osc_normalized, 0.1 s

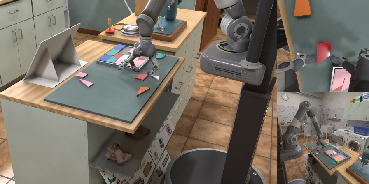R 463 120 44, 3 -2 -100, 99 11 2, 43, tips 0 -34 158, 30 120 161, 0 32 160, -30 125 157. Base. Camera -215 1496 756, 40 -78 -48, -88 -48 5

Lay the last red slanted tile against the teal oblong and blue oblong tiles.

[0.005, -0.002, 0.004, 0.000, 0.000, 0.000, 0.44, 0.000, 0.000, 0.000, 0.000, -0.009, 0.009, 0.000, 0.000, 0.000, 0.000, 0.000, 0.000, 0.000, 0.000, 0.000]
